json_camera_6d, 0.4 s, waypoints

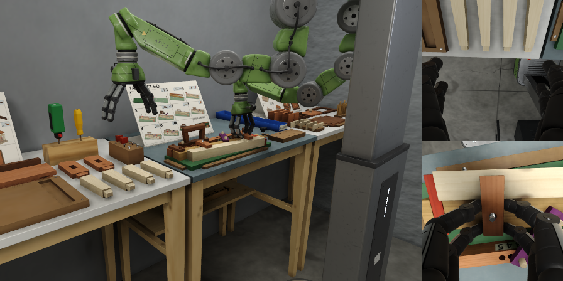R 140 -26 1450, 6 98 17, -81 15 -56, 22, tips 19 -18 147, 18 20 147, -18 20 146, -18 -19 146. L -244 -84 989, -1 96 27, 73 -18 66, 126, tips 18 74 147, 18 -74 147, -18 -74 147, -18 74 147. Base. Camera 436, 1 -96 -27
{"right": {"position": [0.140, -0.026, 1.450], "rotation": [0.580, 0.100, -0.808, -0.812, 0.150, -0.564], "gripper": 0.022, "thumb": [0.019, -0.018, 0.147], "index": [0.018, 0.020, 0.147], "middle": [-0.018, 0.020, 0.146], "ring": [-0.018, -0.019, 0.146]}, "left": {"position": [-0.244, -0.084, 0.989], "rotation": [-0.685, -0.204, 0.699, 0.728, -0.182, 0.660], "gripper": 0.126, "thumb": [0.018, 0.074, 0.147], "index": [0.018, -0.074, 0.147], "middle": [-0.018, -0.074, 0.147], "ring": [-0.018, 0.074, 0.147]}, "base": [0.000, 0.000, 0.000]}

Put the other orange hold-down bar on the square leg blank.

{"right": {"position": [0.141, -0.025, 1.450], "rotation": [0.581, 0.100, -0.808, -0.812, 0.149, -0.565], "gripper": 0.024, "thumb": [0.019, -0.020, 0.147], "index": [0.018, 0.021, 0.147], "middle": [-0.018, 0.021, 0.146], "ring": [-0.018, -0.020, 0.146]}, "left": {"position": [-0.244, -0.083, 0.989], "rotation": [-0.685, -0.203, 0.700, 0.728, -0.182, 0.661], "gripper": 0.126, "thumb": [0.018, 0.074, 0.147], "index": [0.018, -0.074, 0.147], "middle": [-0.018, -0.074, 0.147], "ring": [-0.018, 0.074, 0.147]}, "base": [0.000, 0.000, 0.000]}
